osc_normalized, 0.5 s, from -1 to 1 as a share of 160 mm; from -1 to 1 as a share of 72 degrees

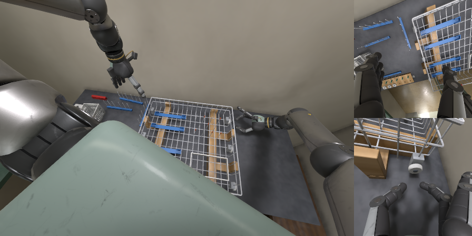R 643 -93 62, -10 76 -64, 87 37 31, 28, tips 0 -23 145, 23 100 131, 0 22 146, -23 99 132. L 343 443 336, 0 0 -100, 0 -100 0, 126, tips 0 76 145, 23 -74 147, 0 -74 147, -23 -74 147. Base. Camera 113 40 734, 45 28 -85, 54 -84 0

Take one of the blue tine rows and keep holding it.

[0.008, -0.070, 0.492, -0.043, -0.370, 0.346, 0.53, 0.000, 0.000, 0.000, 0.000, 0.007, -0.007, 0.000, 0.000, 0.000, 0.000, 0.000, 0.000, -0.002, -0.006, 0.003, 0.000, 0.000, 0.000, -1.00, 0.000, 0.000, 0.000, 0.000, 0.000, 0.000, 0.000, 0.000, 0.000, 0.000, 0.000, 0.000, 0.002, -0.004, -0.001]
